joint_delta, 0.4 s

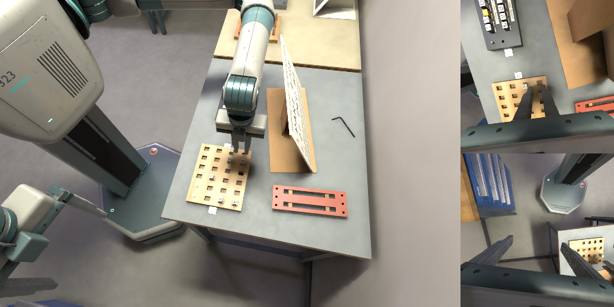R joints 101 57 -77 138 -69 101 -97, 393 -262 1073, 0 0 -100, 0 100 0, 128. L joints 84 38 -93 113 83 -85 1, 543 157 869, -1 0 -100, 97 26 -1, 22. Torso joints 688. Base. Camera 701 -162 1540, -24 38 -89, 89 44 -5

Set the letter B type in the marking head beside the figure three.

R500501500500500500500500 L486467498463484509498500 B500500500
